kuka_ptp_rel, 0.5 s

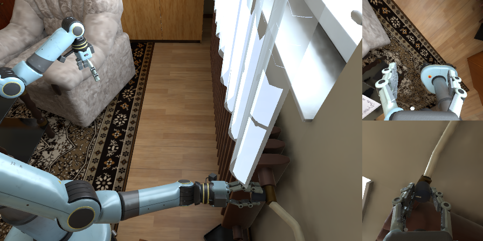R joints 23 22 41 72 36 15, 592 -626 765, 71 -70 0, -38 -38 -84, 37. L joints 27 0 91 0 -115 0, 501 241 791, 0 0 -100, 0 -100 0, 104. Torso joints 410. Camera 207 -708 1493, 44 49 -76, 73 -68 -1

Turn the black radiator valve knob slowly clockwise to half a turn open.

R: PTP_REL {A1 0.03, A2 0.00, A3 -0.11, A4 -0.31, A5 0.05, A6 19.96}
R: GRIP(0.0)
